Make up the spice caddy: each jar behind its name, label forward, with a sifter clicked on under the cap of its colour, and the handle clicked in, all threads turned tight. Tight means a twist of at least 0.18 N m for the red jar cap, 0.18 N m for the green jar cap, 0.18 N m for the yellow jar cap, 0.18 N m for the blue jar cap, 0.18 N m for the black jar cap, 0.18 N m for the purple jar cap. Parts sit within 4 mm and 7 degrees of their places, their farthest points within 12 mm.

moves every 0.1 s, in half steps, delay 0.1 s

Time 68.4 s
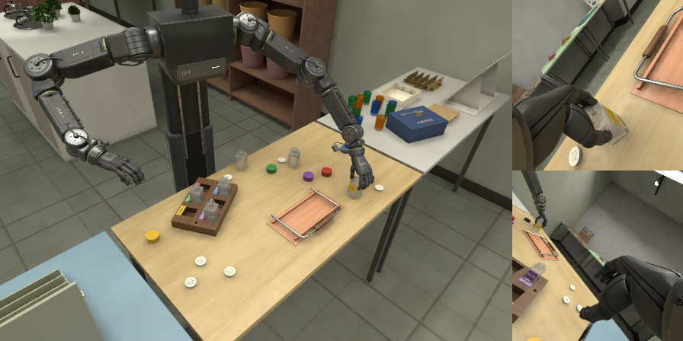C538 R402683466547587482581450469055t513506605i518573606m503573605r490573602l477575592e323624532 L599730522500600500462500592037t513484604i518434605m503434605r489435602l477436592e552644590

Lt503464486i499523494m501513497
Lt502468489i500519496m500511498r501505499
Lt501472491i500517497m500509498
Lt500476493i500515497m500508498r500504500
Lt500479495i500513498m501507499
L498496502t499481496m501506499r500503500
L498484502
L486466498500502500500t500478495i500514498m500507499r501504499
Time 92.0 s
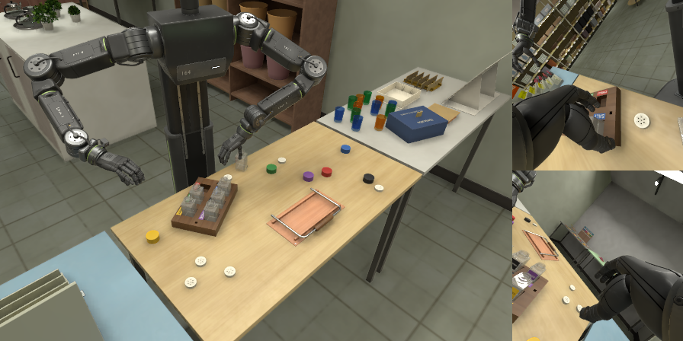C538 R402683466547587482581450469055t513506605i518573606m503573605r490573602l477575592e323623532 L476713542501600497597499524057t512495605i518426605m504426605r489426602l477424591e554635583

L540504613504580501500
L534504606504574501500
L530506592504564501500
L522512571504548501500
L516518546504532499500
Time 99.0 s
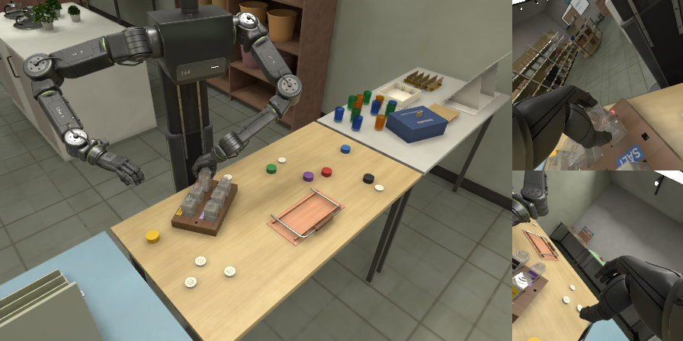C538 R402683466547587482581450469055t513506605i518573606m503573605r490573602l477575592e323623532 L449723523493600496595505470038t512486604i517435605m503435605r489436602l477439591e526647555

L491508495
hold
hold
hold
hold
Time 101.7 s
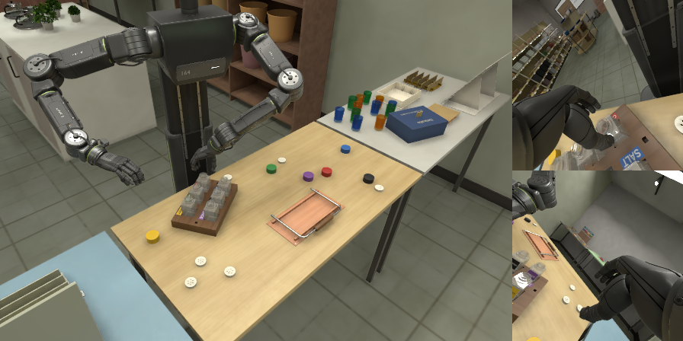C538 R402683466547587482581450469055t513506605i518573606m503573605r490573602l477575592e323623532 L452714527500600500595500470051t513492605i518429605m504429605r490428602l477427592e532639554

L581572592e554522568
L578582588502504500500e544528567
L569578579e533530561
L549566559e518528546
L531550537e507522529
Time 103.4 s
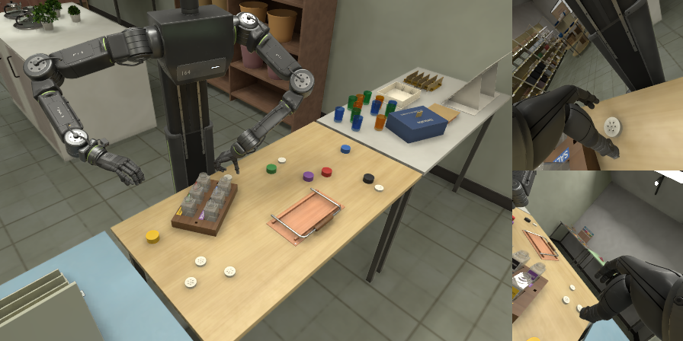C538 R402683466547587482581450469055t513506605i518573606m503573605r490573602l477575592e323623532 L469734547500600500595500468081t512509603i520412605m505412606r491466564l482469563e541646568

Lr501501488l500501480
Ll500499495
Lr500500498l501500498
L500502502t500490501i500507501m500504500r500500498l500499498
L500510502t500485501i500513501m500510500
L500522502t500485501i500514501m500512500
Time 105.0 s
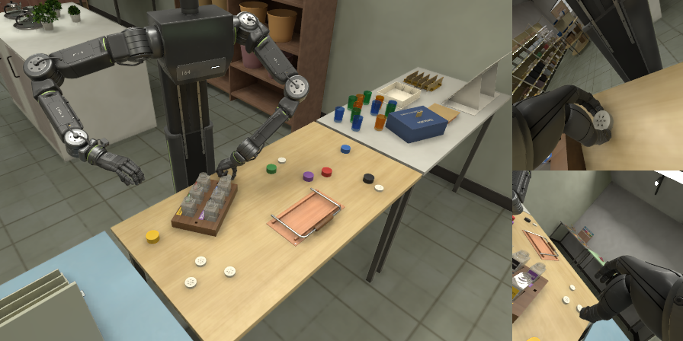C538 R402683466547587482581450469055t513506605i518573606m503573605r490573602l477575592e323623532 L469743546500600500595500468029t513481604i519440605m505439605r492466554l482467549e536652569

Lt504463483i498519494m499519492l500500498
Lt503464484i498520494m500520492r500500498l500500498
Lt503467486i499518494m501518493r500500498
Lt502472490i499515496m501515495r500500498l501500498
Lt500479494i499511498m500511497r500500498
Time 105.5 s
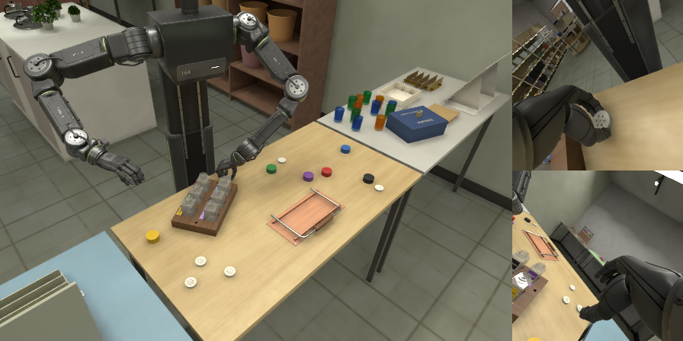C538 R402683466547587482581450469055t513506605i518573606m503573605r490573602l477575592e323623532 L469743546500600500595500468028t513481604i520441605m505440605r492466551l482467546e536652569

Lt499487497i499507499m500508498r500500498l500500498
L501490504t499492498i499504499m500506499r500499498
L501478504t500494499i499503499m500504499l500499498
L500450502t501493499m500505499l500499499e521466490
L500422500t502486497i499506499m500507498r500499499e530450487
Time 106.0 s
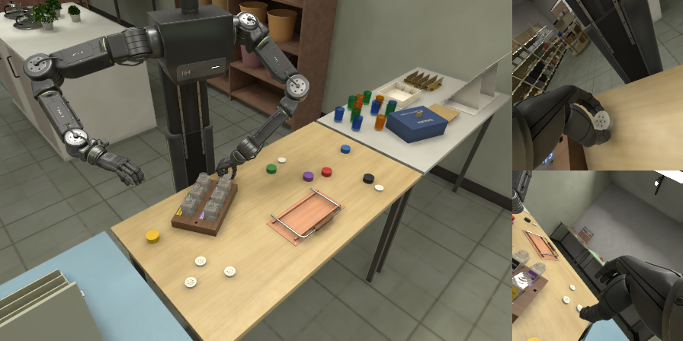C538 R402683466547587482581450469055t513506605i518573606m503573605r490573602l477575592e323623532 L469740546500600500595500468031t512483604i520440605m505439605r492466548l482466544e538651569

L492402489t502477494i499510498m500511497e529440481
L481394475t503471490i499513497m499514495e520442472
L464400445r500499499e494452454
L447412418t503474491m499515495l500499499e469464436
L431428394t502476492m500514495e442478425
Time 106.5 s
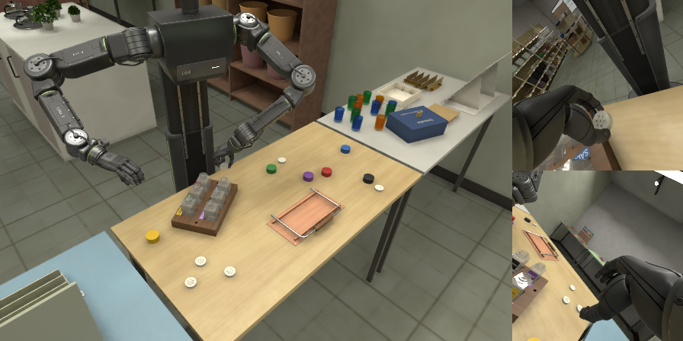C538 R402683466547587482581450469055t513506605i518573606m503573605r490573602l477575592e323623532 L463719537500600500595500468028t513481604i520440605m505439605r492464547l482465543e540640562

L423444383t502478494i498511498m500513496e423490420
L418454378t501481495i499510498m500511497e409496422
L420460378t501484496i499508498m500510497e402498428
L426464389t501488498i499506499m500508498e402498436
L435472404t501491498i499504499m500506498
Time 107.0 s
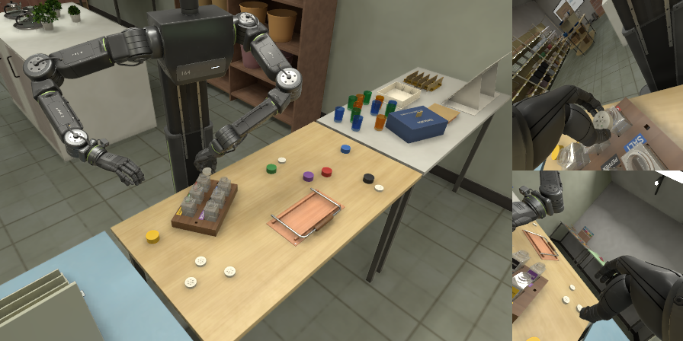C538 R402683466547587482581450469055t513506605i518573606m503573605r490573602l477575592e323623532 L449711514500600501595500468029t512482605i520441605m505440606r492464547l482465543e523638547

L451486429
L470502454t501489498
L486508478t501484497i499506499m500507498
Lt501478494i499509498m500510497
Lt501477493i499510497m500511496
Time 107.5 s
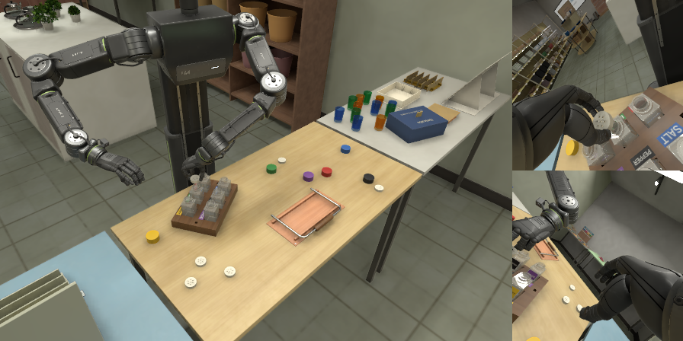C538 R402683466547587482581450469055t513506605i518573606m503573605r490573602l477575592e323623532 L442711504500600501595500468029t513482605i520440605m505440606r492464547l482465543e512640542

L500502502498500500500t501480494
Lt501481495i499509498m500511497
hold
hold
L503504504e497514507
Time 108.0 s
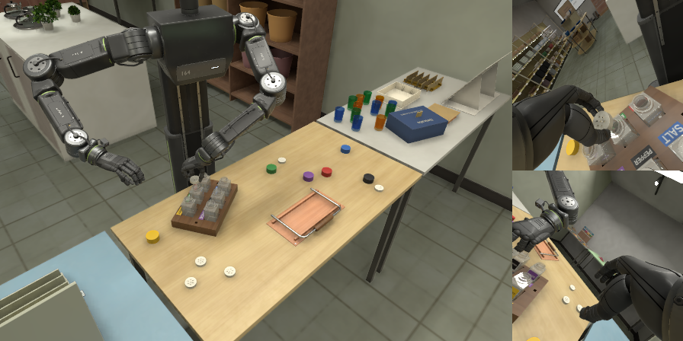C538 R402683466547587482581450469055t513506605i518573606m503573605r490573602l477575592e323623532 L442711504500600500595500468029t512482604i520441605m506440606r492464547l482465543e512640542

L503510506t502482496i499508499m499510497e495522509
L503520506t502484496i499507499m499509497e492528512
L503526504e488530512
L503530504t501486497i499506498m500508497e484530511
L501532504t500488497e482530511
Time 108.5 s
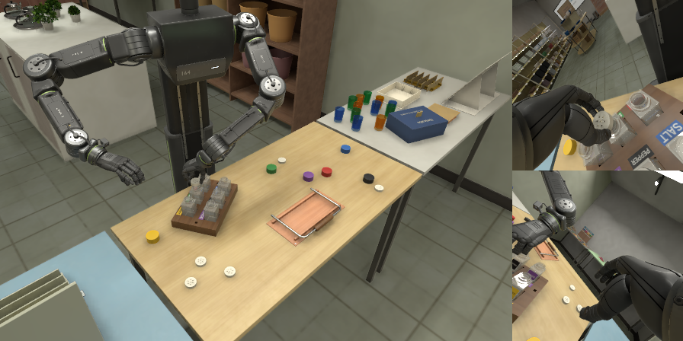C538 R402683466547587482581450469055t513506605i518573606m503573605r490573602l477575592e323623532 L443716504500600500595500468029t513482605i520441605m505440606r492464547l482465543e511645545

L501526504m500507498e484528511
L501522504t501483496i499507499m500508498e485524509
Lt501477493i499509498m500511496e489516506
Lt502474492i499511497m500512495
Lt502476493
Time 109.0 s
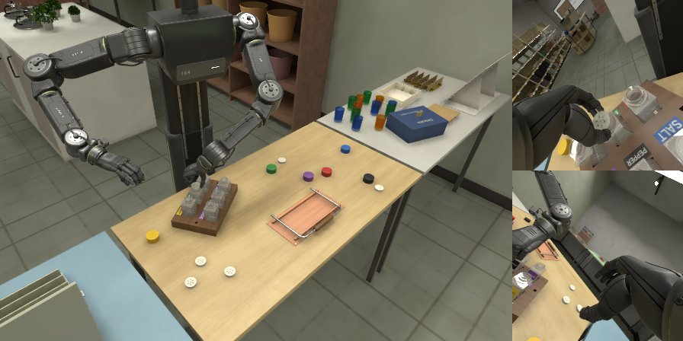C538 R402683466547587482581450469055t513506605i518573606m503573605r490573602l477575592e323623532 L443719504500600500595500468029t512481604i520441605m505440606r492464547l482465543e509649547

L500500502t502478494i498510498m500512496
Lt502479494
Lt502480495i499508498m500510497
Lt501490498i500505499m500505499
Lt499500500i501500500m500501500
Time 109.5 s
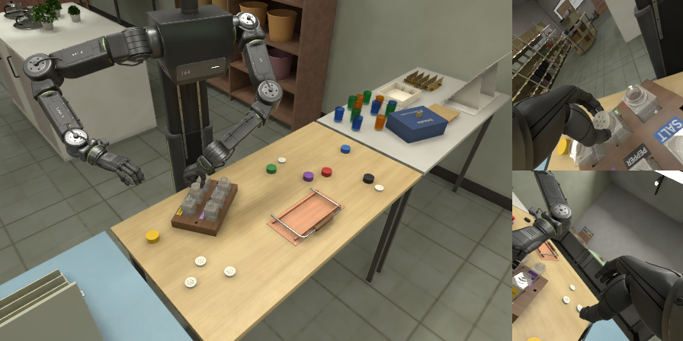C538 R402683466547587482581450469055t513506605i518573606m503573605r490573602l477575592e323623532 L443719504500600500595500468030t513482604i520441605m506440606r492464547l482465543e509649547

Lt500501500i500499500m500499500
Lt500501500i500499500m500499500
Lt500501500i499498500m500498500
Lt500502500i500497500m500497500
Lt500507500i500493500m500493500r500500502l500501503
Lt500506500r500501503
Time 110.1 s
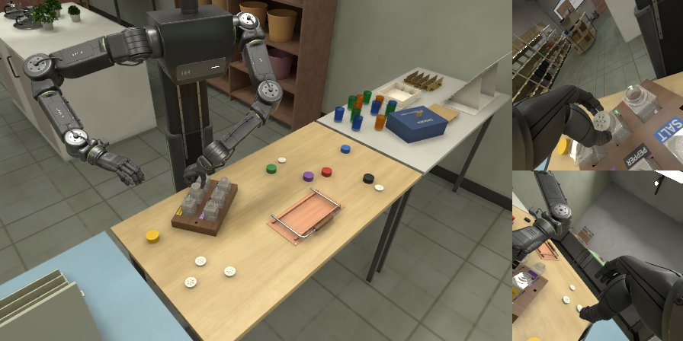C538 R402683466547587482581450469055t513506605i518573606m503573605r490573602l477575592e323623532 L443719504500600500595500468036t512485605i520437606m506436606r492464547l482465543e509649547

Lt500504500m500497500r500502506l501502505
Lt500501500l500500503
Lr500500503l500500502
Lr500500502l500500501
Lr500500502l501501502
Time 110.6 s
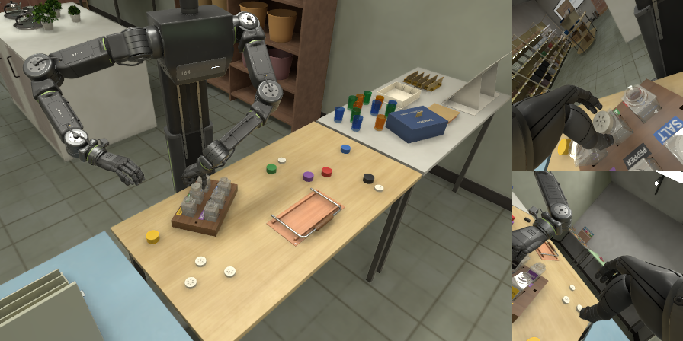C538 R402683466547587482581450469055t513506605i518573606m503573605r490573602l477575592e323623532 L443719504500600500595500468046t512490605i520432606m506432606r492466555l482467549e509649547

Ll500500501
L500494502l500500501
L500490502l500500501
L498484502500500502500e500504502
L494478503501500504500e501508506
L489476506503500508500e499512506
L483476509504500511500
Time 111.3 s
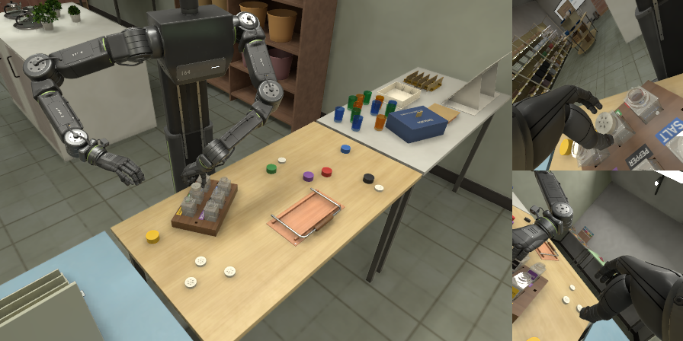C538 R402683466547587482581450469055t513506605i518573606m503573605r490573602l477575592e323623532 L442716504498600501595502468046t512490605i520432606m506432606r492466555l482467550e509650547

L476482512505500515500
L472492513505500519500
L474502513505500519500
L481508509505500515500
L489512508
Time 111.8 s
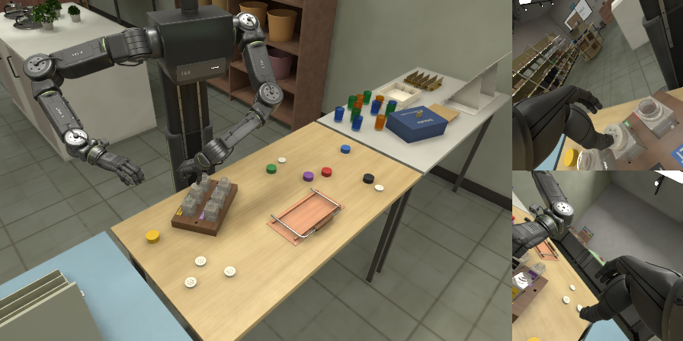C538 R402683466547587482581450469055t513506605i518573606m503573605r490573602l477575592e323623532 L437715506488599504594513468046t512490605i520432606m506432606r492466555l482467550e508653549

L497516505
L499518504
L501522504t500499500
L501524504
L501524504t500499500
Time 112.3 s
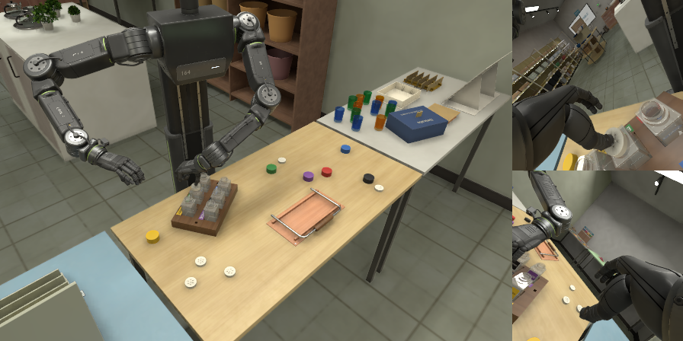C538 R402683467547587482581450469055t513506605i518573606m503573605r490573602l477575592e323623532 L436716506486599504594515468046t512490604i520432606m506432606r492466555l482467550e506654549

L501520504
L501510504t500499501
L501500504
L501490504
L506486501500500500500
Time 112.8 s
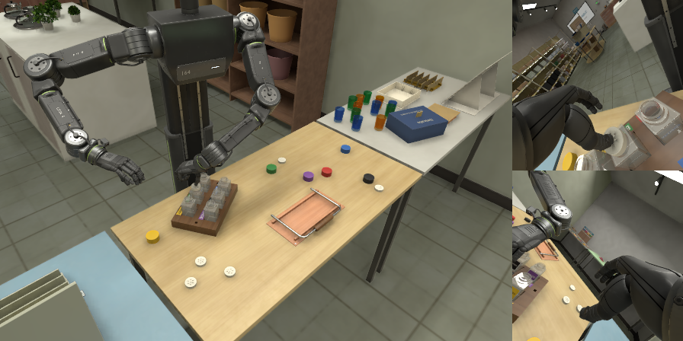C538 R402683466547587482581450469055t513506605i518573606m503573605r490573602l477575592e323624532 L436716506487599504594514468045t513490604i520432606m506432606r492466555l482467550e507654549

L518484497496500490500
L528488495493500483500
L533498492493500481500
L527510493493500483500t500501500
L521520494496500487500
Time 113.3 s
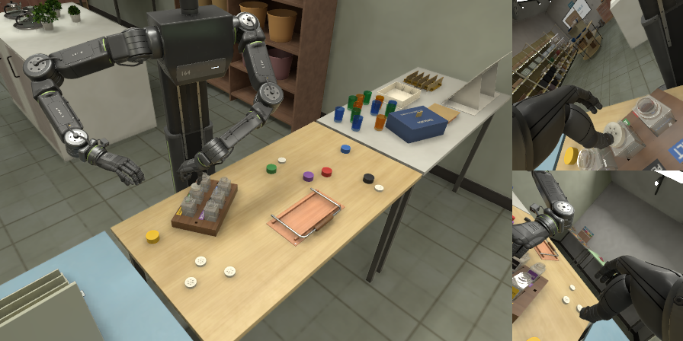C538 R402683466547587482581450469055t513506605i518573606m503573605r490573602l477575592e323623532 L441715505496600501595505468045t513489605i520432606m506432606r492466555l482467550e509651548

L514526498496500490500t500495500i500505500m499506500
L508526501t500495500
L505520503i500506500m500506500
L503512504t500495500i500505500m500504500
Lt500495499i499503499m500503499
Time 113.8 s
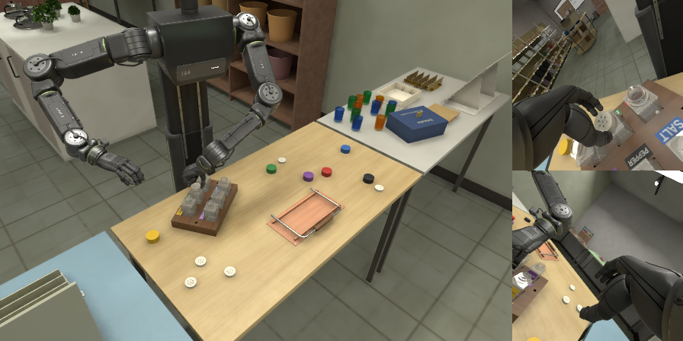C538 R402683466547587482581450469055t513506605i518573606m503573605r490573602l477575592e323623532 L442720504500600500595500468034t513485605i520438606m505438606r492466555l482467550e508652548

Lt501483496i499508498m500509497r500500499l500500498
Lt502473491i498513496m500514494r500500497
L500496502t502473491i499513497l501500498
L500492502t502475492m499514495l501499498
L500488502t502478493m499512496r500500498
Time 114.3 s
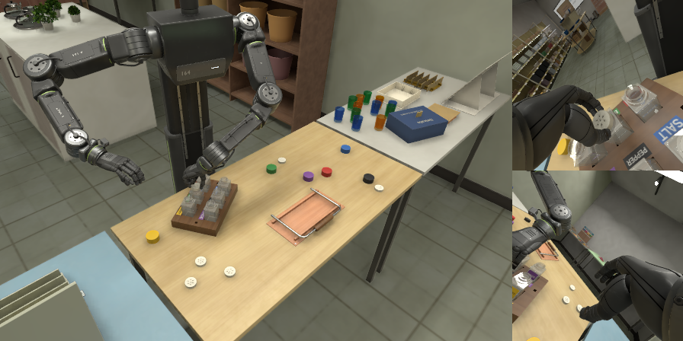C538 R402683466547587482581450469055t513506605i518573606m503573605r490573602l477575592e323623532 L442720504500600500595500468029t513481604i521440605m505440605r492466552l482467548e508652548

L500488502t501482495i498509498m500510497r500500498l500500498
Lt501487497i498507499m500507498r500500498l500500498
Lt500491498i499505499m500505499r500500498
L501496504t500493499i499504499m500504499r500500498l500500498
Lt500495499i499503499r499499498l500499498
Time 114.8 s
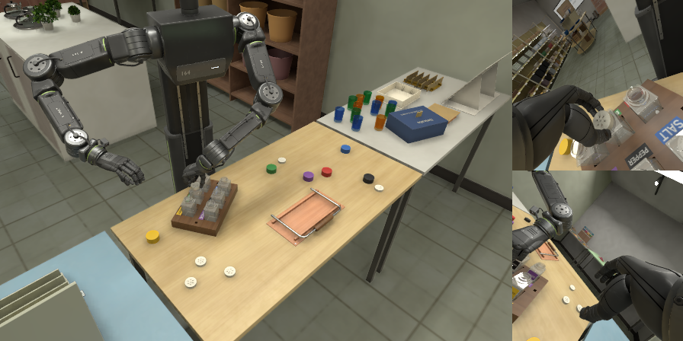C538 R402683466547587482581450469055t513506605i518573606m503573605r490573602l477575592e323623532 L442719504500600500595500468030t513483604i520440605m505440605r492466549l482466545e508652548

Lr499499499l500499499
Lt500491499i500504500m500505499
Lt501486497i500506499m500507498r500499500
Lt501488498m500506499
L500504502t500496499i499502499m500502499
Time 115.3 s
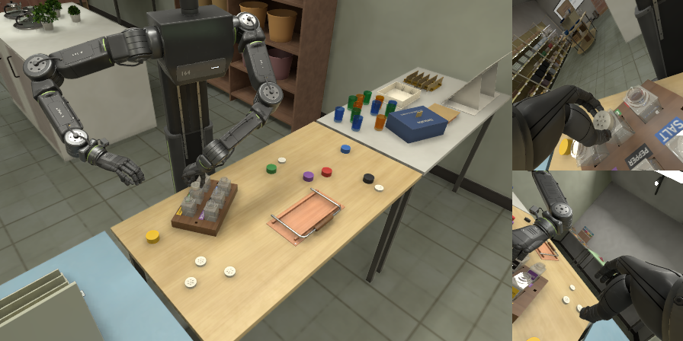C538 R402683466547587482581450469055t513506605i518573606m503573605r490573602l477575592e323623532 L442718504500600500595500468030t513483604i521441605m505440605r492465548l482465544e508652548

L500508502t500501500i499499500m500499500r500501500
L500508502t500502500i499498500m500498500
Lt500502500i500498500m500498500
Lt500503500i500497500m500497500
L503500504t500506500i500494500m500494500r500500501l500501501
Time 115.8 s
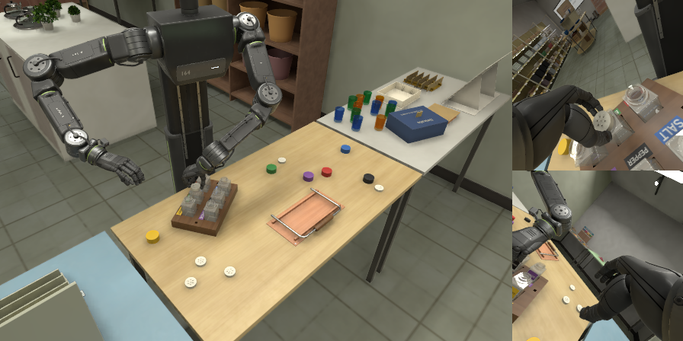C538 R402683466547587482581450469055t513506605i518573606m503573605r490573602l477575592e323623532 L442720504500600500595500468037t512486604i520437605m505436606r492466548l482465544e508652548

Lt500506500i500493500m500493500r500500503l500502502
Ll500501502
hold
Lr500500502l500500501
Ll500500501
Lr500500502l500500501
L501492504r500500502l500500501
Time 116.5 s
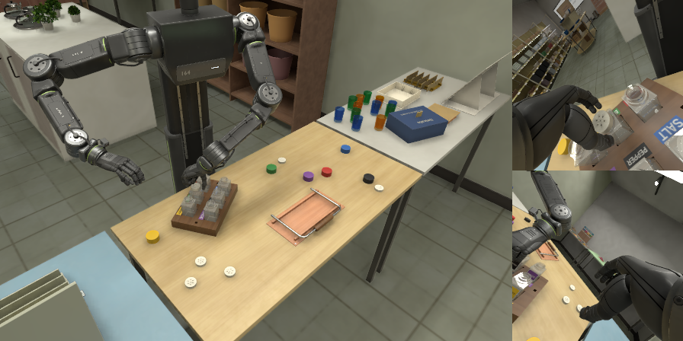C538 R402683466547587482581450469055t513506605i518573606m503573605r490573602l477575592e323623532 L442720504500600500595500468049t512492604i520431605m505430606r492466553l482467547e508652548

L501482504l500500501e507486493
L510468512500498500500t500501500i500498500m500498500r500500502l501500501
L527456526500494500500l501500501
L553458546500488500500m500499500l500500501
L581474567500482500500l500500501
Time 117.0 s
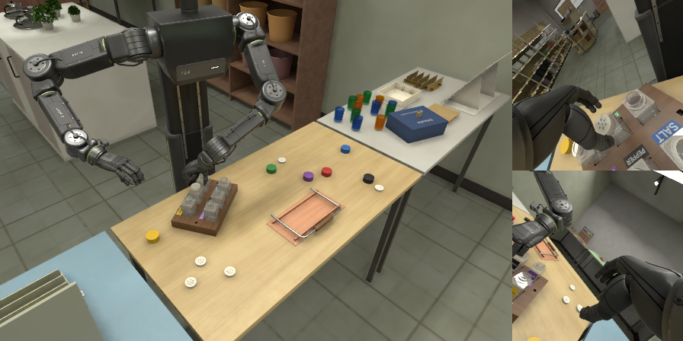C538 R402683466547587482581450469055t513506605i518573606m503573605r490573602l477575592e323623532 L447714508500600499596500471051t512492604i520429605m505429605r492466555l482467549e516649549

L600496586500476500500l500500501
L612512598502474500500e622494597
L615522604502472502500
L617526604502472502500l500500501
L617528604502472500500
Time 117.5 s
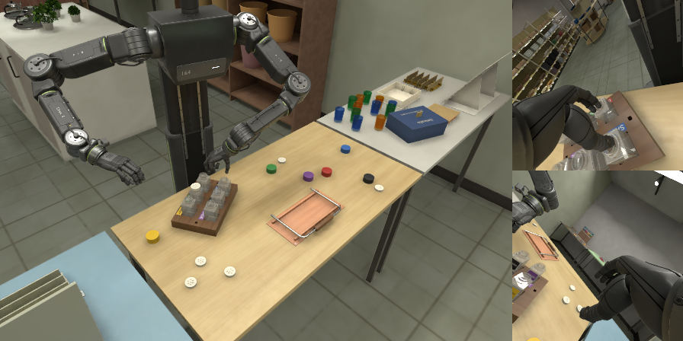C538 R402683466547587482581450469055t513506605i518573606m503573605r490573602l477575592e323623532 L469716527500600500599500490051t512492604i520429605m505429605r492466555l482467550e540648569

L617528604502472500500
L617528604500472500500
L617528604500472500500e562466633
L617528604500472500500
L617528604502472500500
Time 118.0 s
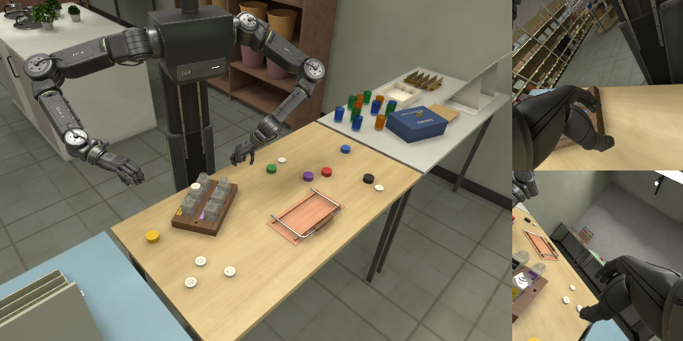C538 R402683466547587482581450469055t513506605i518573606m503573605r490573602l477575592e323624532 L490721545500600499600500508051t512492604i520429605m505429605r492466555l482467550e554643596

L617528602502472500500
L617528602502472500500
L617528602500472500500
L617528604500472498500
L612528596500474498500
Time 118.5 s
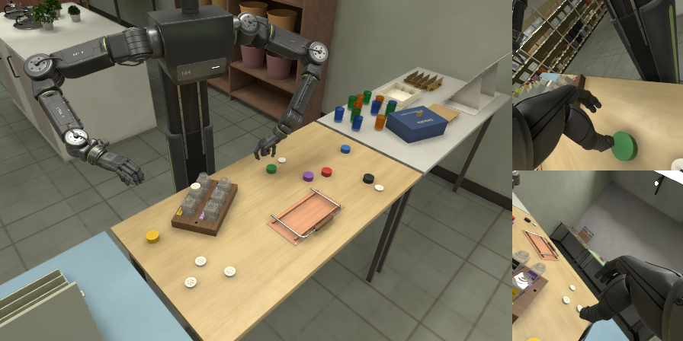C538 R402683466547587482581450469055t513506605i518573606m503573605r490573602l477575592e323624532 L516728568499600500596501529051t512492604i520429605m505429605r492466555l482467550e558635620

L602526588500476498500
L581526569500482500500
L553528548500488500500
L529524527
hold
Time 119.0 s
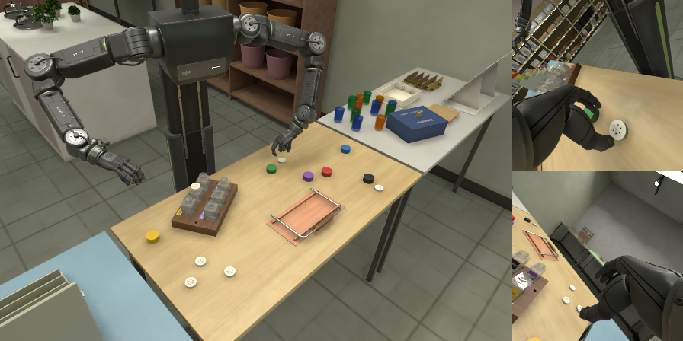C538 R402683466547587482581450469055t513506605i518573606m503573605r490573602l477575592e323623532 L529733579499600500592501538051t512492604i520429605m505429605r492466555l482467550e557631630

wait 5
L498500500
hold
hold
hold
L498508500
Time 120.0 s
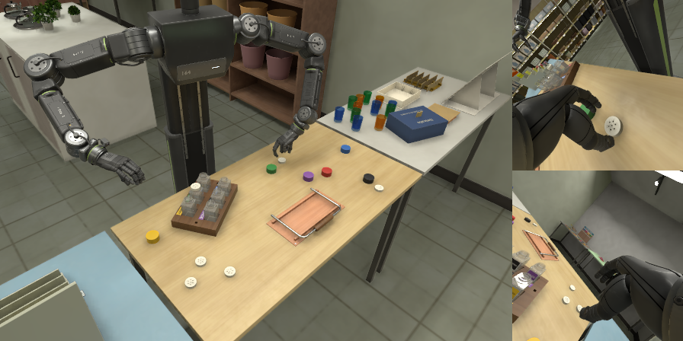C538 R402683466547587482581450469055t513506605i518573606m503573605r490573602l477575592e323623532 L529734579500600500592500539051t512492604i520429605m505429605r492466555l482467550e557631630

L496518501
L496534501e498522478
L496546499t500497500i500503500m500503500e496530474
L498546498t500492500i500509500m500509500e494532477
L498538500t500488500i500512500m500512500
